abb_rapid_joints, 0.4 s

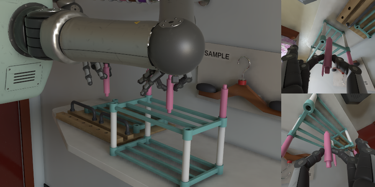R joints 93 88 -73 136 -71 15 5, 430 -278 296, 33 42 -84, -77 64 1, 14, tips 0 -17 143, 23 79 145, 0 14 145, -23 84 143. L joints 112 42 -98 137 -56 -2 35, 425 17 284, 25 -47 -85, 89 45 1, 13, tips 0 16 144, 23 -85 142, 0 -15 146, -23 -78 145. Torso joints 806. Base. Camera -412 -1058 593, 66 71 -27, 74 -68 2
T_ROB_R: MoveAbsJ [93.4,88.3,-73.1,136.3,-70.6,15.1,4.8], vmax, fine, tool0;
T_ROB_R: g_MoveTo 13.7;
T_ROB_R: Set_thumb [0.0,-17.1,143.5];
T_ROB_R: Set_index [23.0,78.8,144.5];
T_ROB_R: Set_middle [0.0,14.3,145.3];
T_ROB_R: Set_ring [-23.0,84.1,143.0];
T_ROB_L: MoveAbsJ [112.5,42.3,-98.0,136.8,-55.8,-2.0,34.7], vmax, fine, tool0;
T_ROB_L: g_MoveTo 13.3;
T_ROB_L: Set_thumb [0.0,16.3,143.6];
T_ROB_L: Set_index [23.0,-84.8,142.5];
T_ROB_L: Set_middle [0.0,-14.7,145.8];
T_ROB_L: Set_ring [-23.0,-77.7,145.4];
Set_torso [805.9];
Set_base [0.0,0.0,0.0];

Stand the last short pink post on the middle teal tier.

T_ROB_R: MoveAbsJ [91.3,97.9,-72.4,131.3,-71.5,18.2,-4.8], vmax, fine, tool0;
T_ROB_R: g_MoveTo 0.0;
T_ROB_R: Set_thumb [0.0,9.8,129.4];
T_ROB_R: Set_index [23.0,78.5,144.7];
T_ROB_R: Set_middle [0.0,-25.0,119.4];
T_ROB_R: Set_ring [-23.0,89.2,139.7];
T_ROB_L: MoveAbsJ [113.4,33.0,-95.8,135.1,-57.9,-4.2,45.2], vmax, fine, tool0;
T_ROB_L: g_MoveTo 0.0;
T_ROB_L: Set_thumb [0.0,-10.7,129.6];
T_ROB_L: Set_index [23.0,-84.7,142.6];
T_ROB_L: Set_middle [0.0,26.9,117.7];
T_ROB_L: Set_ring [-23.0,-77.6,145.5];
